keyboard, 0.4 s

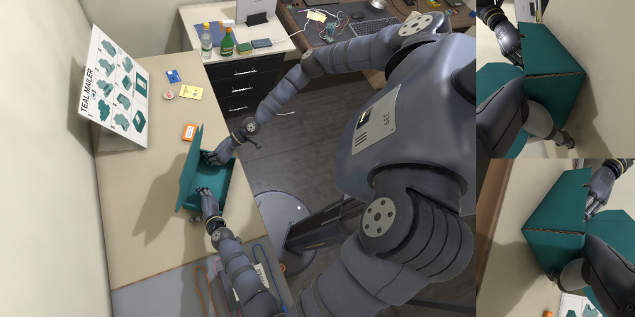R -7 904 434, -70 70 16, -24 -2 -97, 4, tips 14 37 124, 20 55 123, 5 56 126, -12 57 121, -28 57 109. L -46 909 227, -68 71 20, -28 1 -96, 95, tips 15 8 124, 22 -105 124, 4 -101 125, -13 -102 122, -27 -101 104. Base. Camera 1747, 11 90 43, 99 -12 0

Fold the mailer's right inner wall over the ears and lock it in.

R> f9 x4 index -1 -1 -1 L> x1 index -1 3 1
